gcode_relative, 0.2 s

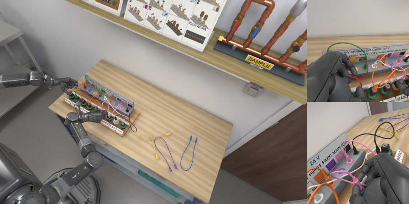R 578 56 944, 77 30 -57, 39 -92 4, 1, tips 19 34 107, 19 56 108, 7 45 62, -10 43 56, -22 42 50. L 520 246 1046, 12 -69 -72, -98 -17 0, 14, tips 17 -27 106, 18 -67 107, 7 -44 74, -10 -40 66, -21 -39 59. Base. Camera 230 -534 2035, 49 28 -83, 63 -77 10

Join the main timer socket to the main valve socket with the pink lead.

T1 G91 G1 X0.2 Y-0.3 Z-6.5 A0.3 B-0.8 C0.0 S0.0
T1 M100 (thumb) 0.9 4.0 -3.0
T1 M100 (index) 1.3 -3.8 -2.9
T2 G91 G1 X-0.3 Y-0.2 Z0.2 A0.0 B0.0 C0.0 S14.0
